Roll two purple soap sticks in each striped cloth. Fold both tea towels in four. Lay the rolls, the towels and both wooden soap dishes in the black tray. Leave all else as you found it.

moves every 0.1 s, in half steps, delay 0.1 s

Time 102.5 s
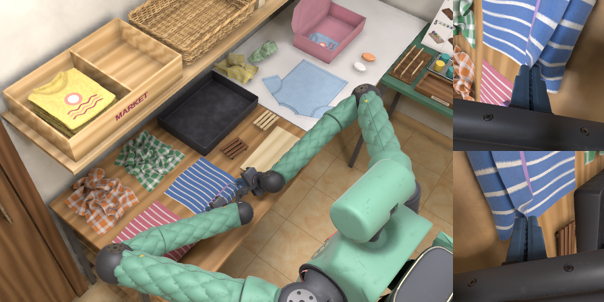C552 R524906524446572543444431545002e648832575 L494906489446572544556569455002e432823393

R494486500481500476500 L499486501481500476500
R494488500481500476500 L499488501481500476500
R494490500481500476500 L497492503481500476500e496482490
R494490500481500476500 L496492501481500476500e497484492
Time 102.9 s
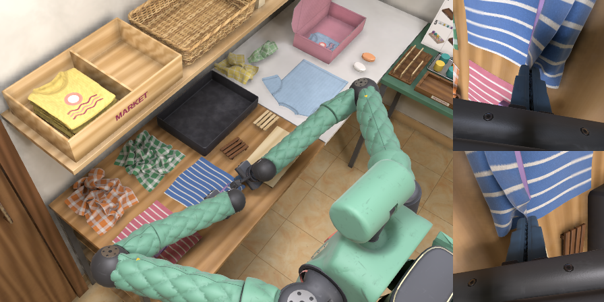C552 R523904524459585533434447553002e645826576 L494904490459585533566553447002e430819389

R496492501480500475500 L496492501481500476500e496486490
R496492501481500476500 L497492500481500476500e497488494
R496494501481500476500e470480502 L496494501481500476500e499494499
R497494500481500476500 L496494501481500476500
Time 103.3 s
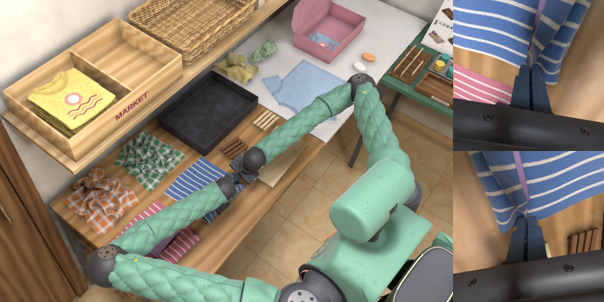C552 R522903525474594521426467559002e641821577 L493903491474594521573533441002e429815387

R496494501481500476500 L494496500481500476500
R496498501481500476500 L497496500481500476500
R496498501481500476500 L496498501481500476500
R496498501481500476500 L496500501481500476500
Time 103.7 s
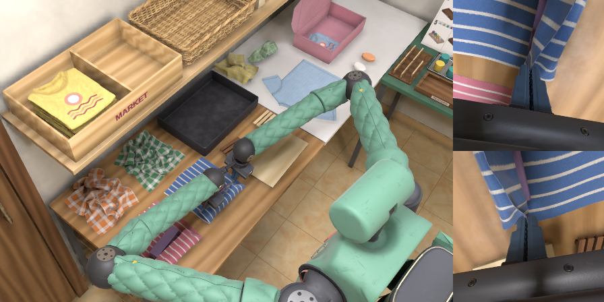C552 R521903526490599508423488562002e636817577 L492903491490599508577513438002e429815386

R496500501481500476500 L494500500481500476500
R494500500480500478500 L494500500481500476500
R494500500480500478500e458506495 L494500503481500476500
R496500501481500476500 L496504501481500476500
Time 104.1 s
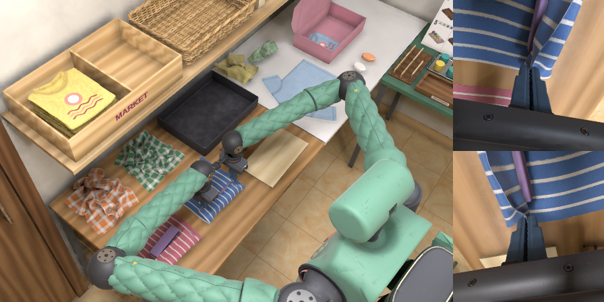C552 R520903526507600494422509562002e630818576 L491903492507600495578491437002e429817387

R496502501481500476500 L496504501480500478500
R497504500481500476500 L497504500480500478500
R496504501481500476500 L499502501481500476500
R497504500483500478500 L499504499483500478500e510526524
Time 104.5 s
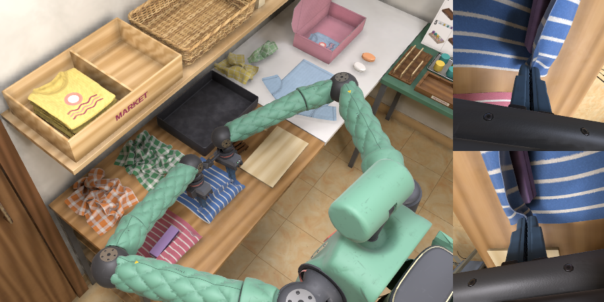C552 R519904527523595480426531560002e623819576 L490904493523595481574470440002e430821389

R499506499481500476500e449518489 L499506499483500478500
R500508500481500476500 L497506500481500476500
R499508499481500476500 L499510499481500476500
R500510497483500478500 L499510499483500478500
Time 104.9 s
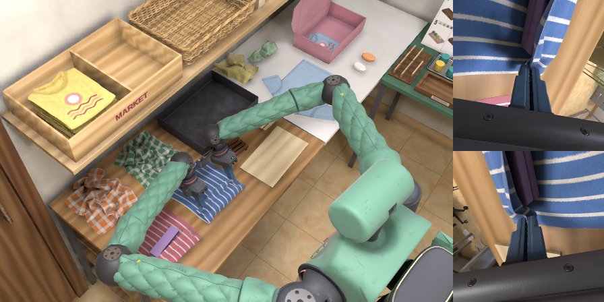C552 R518906528539587468433550554002e616821574 L489906493539587469567450446002e432826392

L500506497489500486500
R501500499497500494500
hold
hold
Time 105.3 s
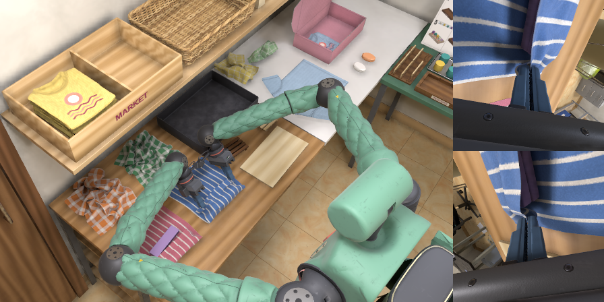C552 R518907528546581463437559551002e612824573 L489908493546581463563441449002e433830395

hold
hold
hold
L500498500
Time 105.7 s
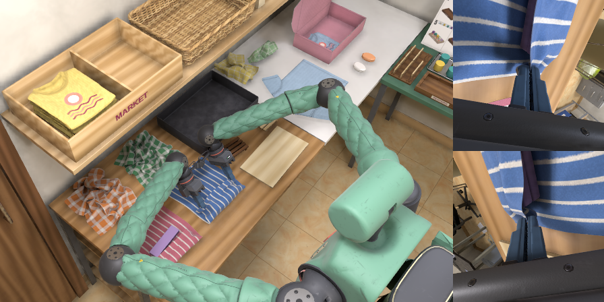C552 R518907528545581463437559551002e612824573 L489908493546581463563441449002e433830395

hold
L500498497
hold
L500498497
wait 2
R499500501497500497500 L496500499497500497500
R496504504494498494500 L493502499494500494500
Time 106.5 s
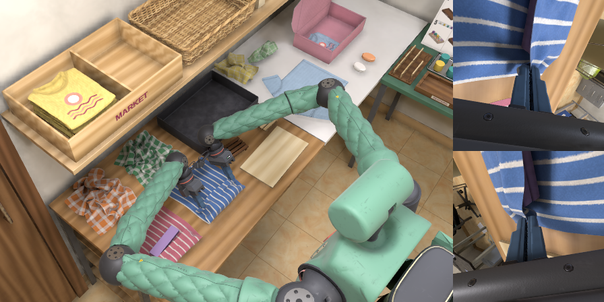C552 R518907528545581463437559551002e612824573 L489908493546581463563441449002e433830395

R494506509494498492500 L489504500494500492500
R494504509494500492500 L489502500494500492500
R497500503
L500498497
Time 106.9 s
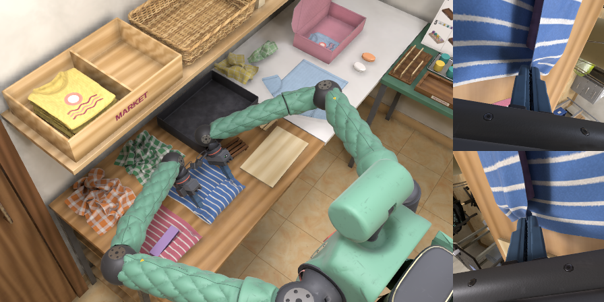C552 R517909530550577460440564548002e609826572 L487909494550577460560436452002e434832396

hold
hold
hold
hold
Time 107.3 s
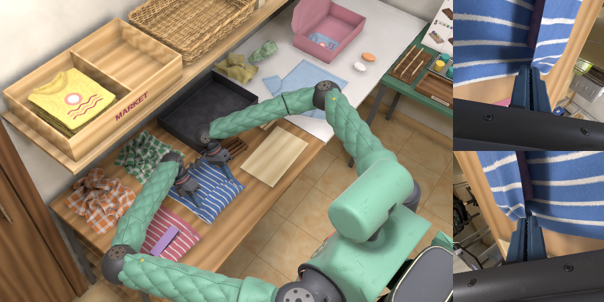C552 R517909530550577459440564548002e609827572 L487909494550577460560436452002e434833396

hold
R501498499500500500528 L501498499500500500528
hold
hold
R500496497
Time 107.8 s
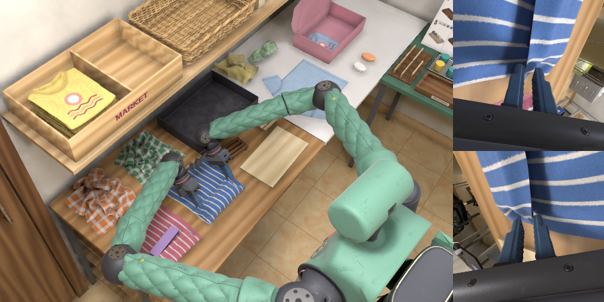C552 R517909530550576459440564548025e609827572 L487909494550577460560436452023e434833396

hold
hold
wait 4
L501496496
hold
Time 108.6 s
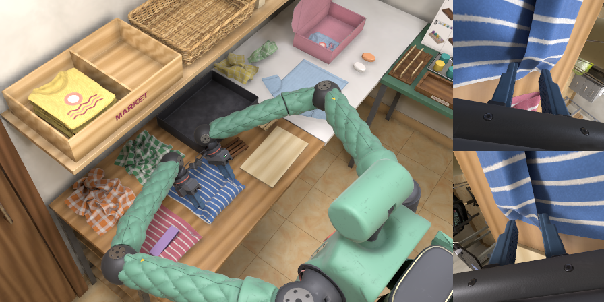C552 R517909530550576459440564548030e609827572 L487909494550577460560436452030e434833396

hold
hold
R485484510503500503500 L487484510501500501500e506494520
R469470523506500506500 L473472522504500504500e505482524
R462466530510500510500 L464466529509500511500
